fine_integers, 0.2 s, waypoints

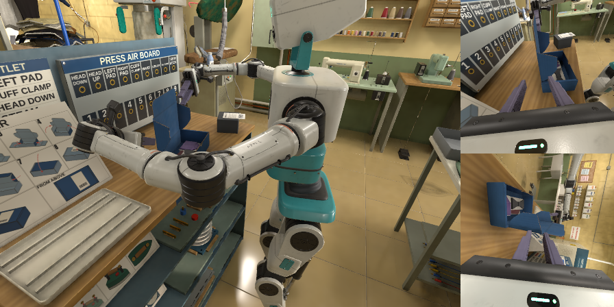R 538 -179 198, 1 95 -32, 7 32 95, 31. L 554 165 156, 5 -88 -47, -100 -5 -1, 60. Base. Camera 142 832 525, 14 -86 -49, -98 -18 3
53752,-17950,19784,-901,-25209,-18153,3128,55436,16481,15566,15992,-15300,9713,5966,0,0,0

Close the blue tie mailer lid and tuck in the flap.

53981,-17527,20724,-5255,-21674,-17052,3128,56122,16797,15511,15831,-14885,10006,5966,0,-9,-2
